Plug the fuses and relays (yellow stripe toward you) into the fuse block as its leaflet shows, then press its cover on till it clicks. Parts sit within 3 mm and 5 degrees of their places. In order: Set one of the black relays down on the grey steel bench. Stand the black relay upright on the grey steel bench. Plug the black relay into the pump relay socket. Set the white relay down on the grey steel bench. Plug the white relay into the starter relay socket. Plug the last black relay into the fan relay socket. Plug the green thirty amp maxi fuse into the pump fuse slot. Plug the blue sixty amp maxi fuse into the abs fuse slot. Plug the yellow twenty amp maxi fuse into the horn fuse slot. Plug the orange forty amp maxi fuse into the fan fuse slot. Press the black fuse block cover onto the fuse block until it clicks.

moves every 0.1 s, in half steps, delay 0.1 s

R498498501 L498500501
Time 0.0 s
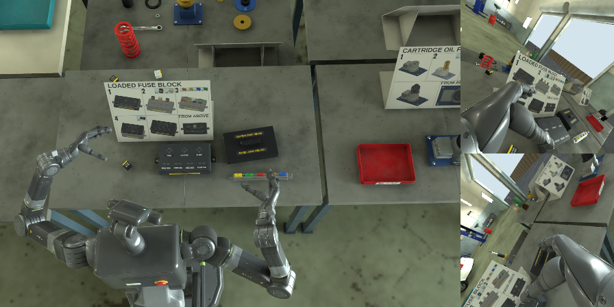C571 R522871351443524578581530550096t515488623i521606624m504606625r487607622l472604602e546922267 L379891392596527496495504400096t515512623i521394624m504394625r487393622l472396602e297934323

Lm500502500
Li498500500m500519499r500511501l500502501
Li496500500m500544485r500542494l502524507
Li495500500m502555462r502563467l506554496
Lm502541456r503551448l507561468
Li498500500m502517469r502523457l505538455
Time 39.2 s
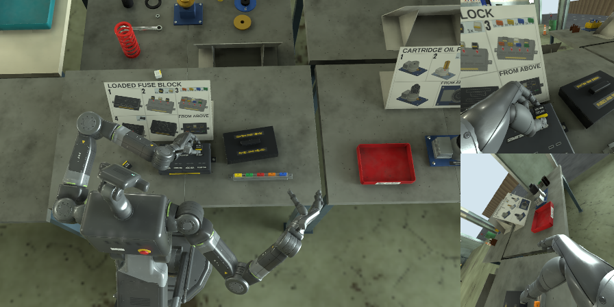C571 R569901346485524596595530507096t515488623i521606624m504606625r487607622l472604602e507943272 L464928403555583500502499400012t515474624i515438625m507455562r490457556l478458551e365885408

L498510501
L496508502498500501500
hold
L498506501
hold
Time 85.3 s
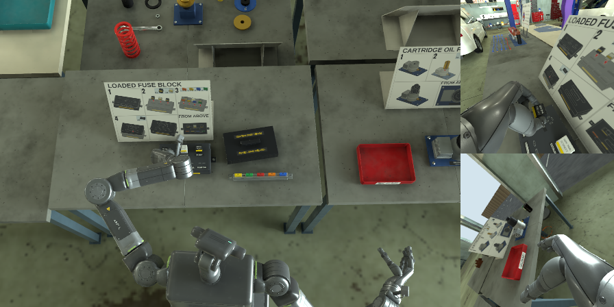C571 R647901294485524596595530507096t515488623i521606624m504606625r487607622l472604602e586943220 L432919395502586552600500496011t515471624i515435625m507455563r490457556l478458551e385877342

L499524503500496500500e509490504
L497512499e504496500
hold
hold
hold
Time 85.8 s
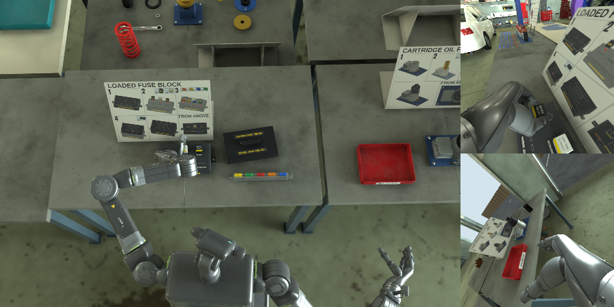C571 R647901294485524596595530508096t515488623i521606624m504606625r487607622l472604602e586943220 L433923395499586552600500502011t515471624i515435625m507455563r490457556l478458551e388873343

L500502516e510490501
L499506532498498501500e518482504
L499512532e523490508
L499516523
L498516513
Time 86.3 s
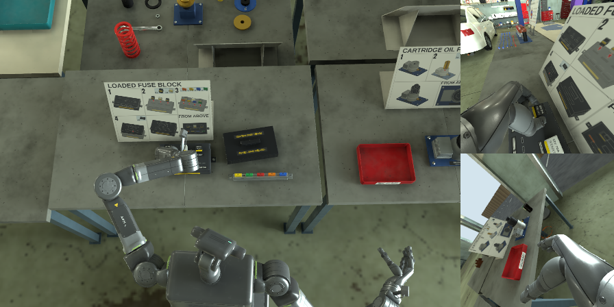C571 R647901294485524596595530508096t515488623i521606624m504606625r487607622l472604602e586943220 L433925400498586551600501503011t515471624i515435625m507455563r490457556l478458551e391871344

L497512504
L497512499
L499512498
L500512500
L500510500
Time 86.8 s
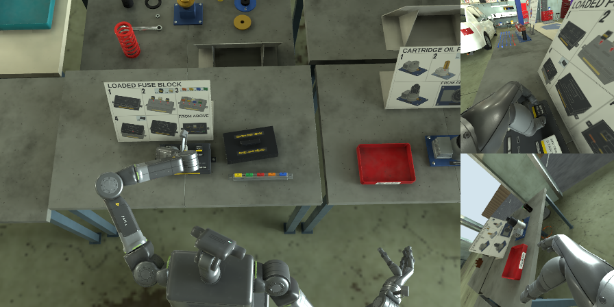C571 R647901294485524596595530508096t515488623i521606624m504606625r487607622l472604602e586943220 L433929401498586551600501503011t515471624i515435625m507455563r490457556l478458551e392873345

L498508501
hold
hold
L498514501
L498522501
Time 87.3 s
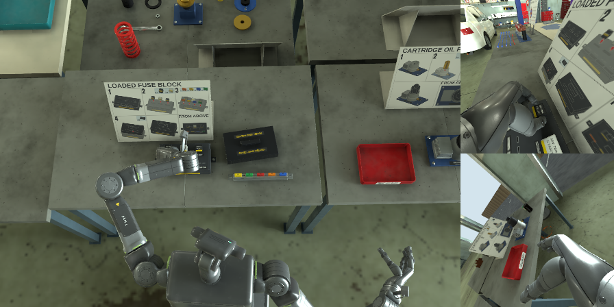C571 R647901294485524596595530508096t515488623i521606624m504606625r487607622l472604602e586943220 L433929401498586552600501503011t516471624i515435625m507455563r490457556l478458551e392874345

L498526501
L499530503e497526506
L499536503e498532508
L499538503e500532509
L499532503
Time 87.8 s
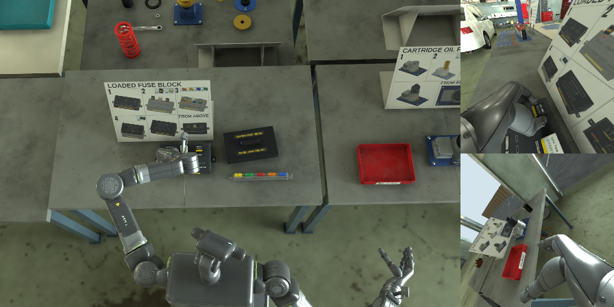C571 R647901294485524596595530508096t515488623i521606624m504606625r487607622l472604602e586943220 L433932401498585553600501503011t518471624i516435625m507455563r490457556l478458551e391877346

L499528503
L499510503
L500498504
L500492504
L499492503
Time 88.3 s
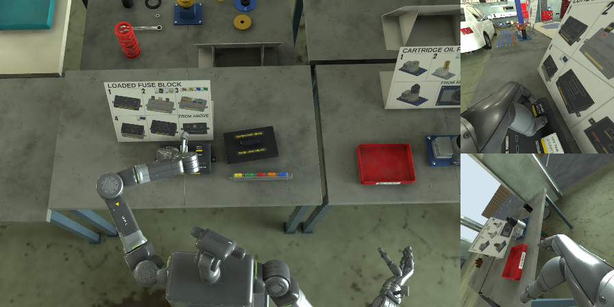C571 R647901294485524596595530508096t515488623i521606624m504606625r487607622l472604602e586943220 L433932401498586551600501502011t518471624i515435625m507455563r490457556l478458551e391879346

L500492500
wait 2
L500494500t501482494i503519494
L500496500t501500500i500501500
L498494501t500501500i500499500
L498494501t500502500i500499500
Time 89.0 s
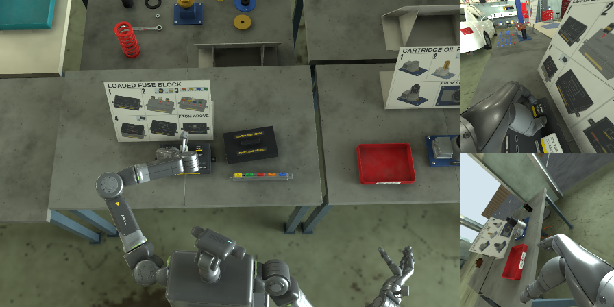C571 R647901294485524596595530508096t515488623i521606624m504606625r487607622l472604602e586943220 L433932401498586551600501503013t517472624i515433626m507455563r490457556l478458551e391878346

L498496501t500502500i500499500
L498494501t500503500i500499500
L497480499t500507500i501494499m500501504r500500503l501502502
L499464498500502500500t499506500i501493499m500501506r500501504l501502503
L511458494500508500500t499504500i500496499m500500506r500502507l500502506e503474494
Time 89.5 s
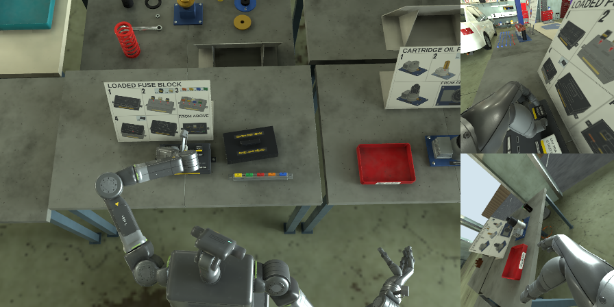C571 R647901294485524596595530508096t515488623i521606624m504606625r487607622l472604602e586943220 L433927401498586551600501502021t517478624i515429625m507456565r490458558l479459552e391877346

L524462489500516500500t499501500m500500506l500501505e509462491
L542476484500526500500i500501500m500500505r500499503e511462492
L553492480500532500500m500501504r500500502l501500502e512474496
L557502479499536498500r500500502l501500502e509490500
L558498480499536498500r500501502
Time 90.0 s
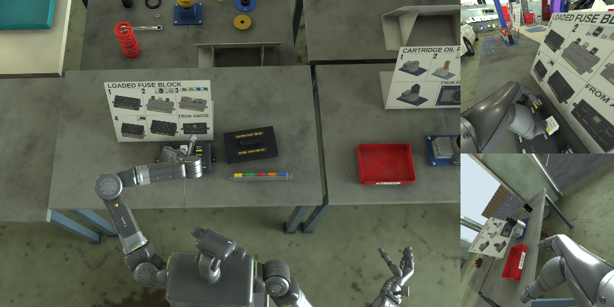C571 R647901294485524596595530508096t515488623i521606624m504606625r487607622l472604602e586943220 L444921397509586551598501481024t516480624i515426625m507457573r490459564l479461558e392869344

L558500478499536498500
L558500478500536500500
L559500479500538500500
L559500479499538498500
L557500479499536498500
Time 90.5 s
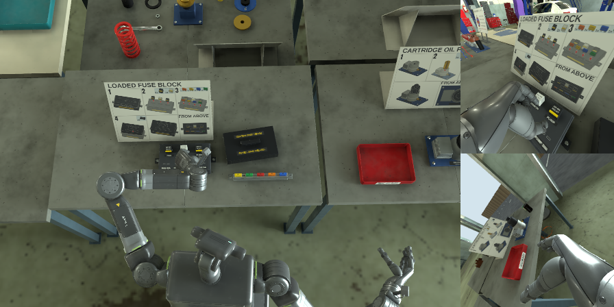C571 R647901294485524596595530508096t515488623i521606624m504606625r487607622l472604602e586943220 L462921391526586544586501448023t516480624i515426625m507457574r490460566l479461560e395868345

L558500480501536497500
L559500479501536497500
L559498479500536500500
L558498480500536500500
L558500482499536498500
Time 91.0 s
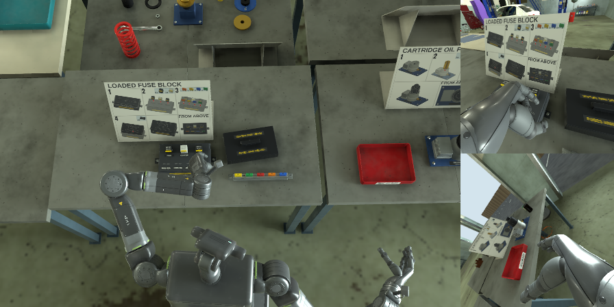C571 R647901294485524596595530508096t515488623i521606624m504606625r487607622l472604602e586943220 L479921384539586533563501423023t516480624i515426625m507457574r490460566l479461560e398869346

L558500482499536498500e515500506
L558500482501536497500e515500506
L558498480501536497500e515502506
L559498479500536500500
L560498481500536500500
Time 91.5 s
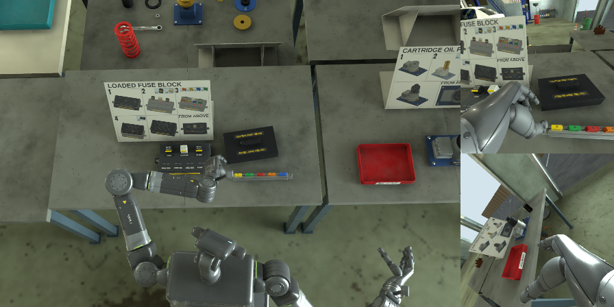C571 R647901294485524596595530508096t515488623i521606624m504606625r487607622l472604602e586943220 L496921378549585517533500406023t516480624i515426625m507457574r490460566l479461560e402870348

L560500481499536498500
L554504482501534497500
L544510485501528497500e518510508
L527520492499518498500
L510526497
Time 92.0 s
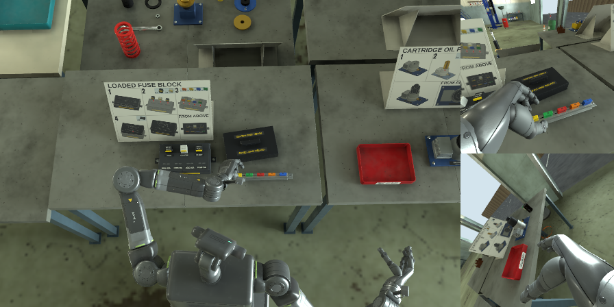C571 R647901294485524596595530508096t515488623i521606624m504606625r487607622l472604602e586943220 L511923372552585502504500400023t516480624i515426625m507457574r490460566l479461560e407873351

L500518500500502500500
L498506501
hold
hold
hold
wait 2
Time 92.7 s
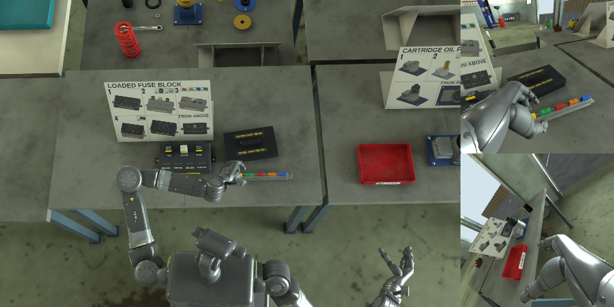C571 R647901294485524596595530508096t515488623i521606624m504606625r487607622l472604602e586943220 L512926372552585501502500400023t516480624i515426625m507457574r490460566l479461560e408875352

L496498500
hold
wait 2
L510508510t500496500i500503500
L519518519
L523530522i500503500
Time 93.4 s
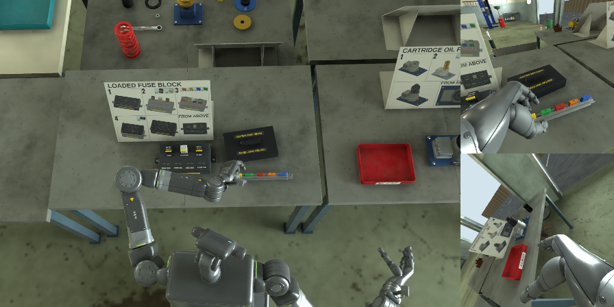C571 R647901294485524596595530508096t515488623i521606624m504606625r487607622l472604602e586943220 L513926373552585501502500400022t516479624i515427625m507457574r490460566l479461560e409876352

L521534518t500497500i500503500
L511536512t499497500e515518508
L502532504t499497500i499503500e509514504
L497526499t500497500i500503500
L497522499t500501500i500499500
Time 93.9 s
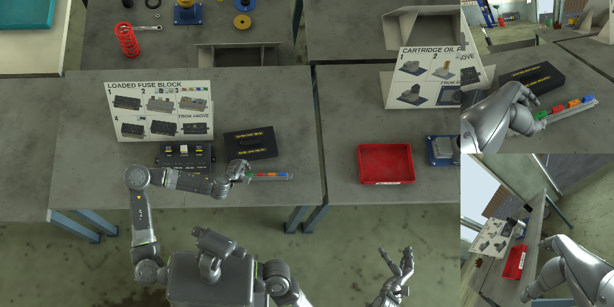C571 R647901294485524596595530508096t515488623i521606624m504606625r487607622l472604602e586943220 L517935376552585501502500400015t515474624i515431625m507457574r490460566l479461560e414881354

L498512501t501492498i501508498m499500499r500500499l500500499
Lt500499500i500501500m499500501r500500501l500499500
Lt501493499i501506499m500499500r500501500l500500499
Lt501482495i502517495m500500498r500500498l500500498
Lt499500501i499501501m500500501r500500501l501500500
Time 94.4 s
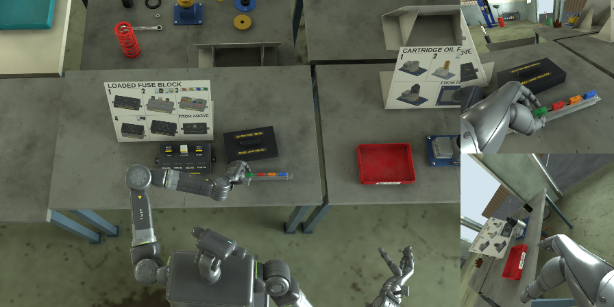C571 R647901294485524596595530508096t515488623i521606624m504606625r487607622l472604602e586943220 L517939376552585501502500400008t516470624i516435624m506457574r490460566l479461559e414883355

Lt499502502i499497502m500500501r500500501l500500501
Lt500499500i500501500m500500501r500500501l500500501
Lt502484495i503515495m500500497r500500497l500500498
Lt503476490i504523490
Lt499501501i499498501m500500501r500500501l501500501
